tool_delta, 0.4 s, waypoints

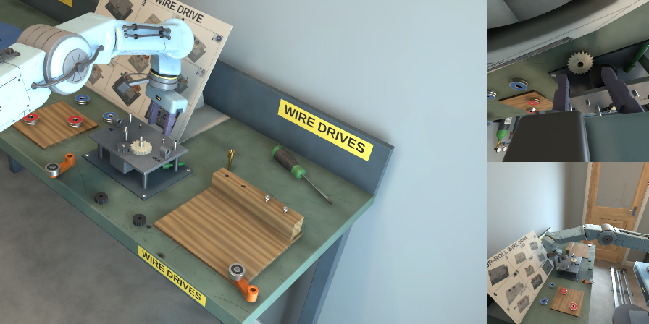R -116 661 1035, -13 98 -15, 67 -2 -74, 47. Base. Camera 707, 8 59 81, 99 -14 0

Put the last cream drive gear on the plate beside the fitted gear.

R497500538498498493500
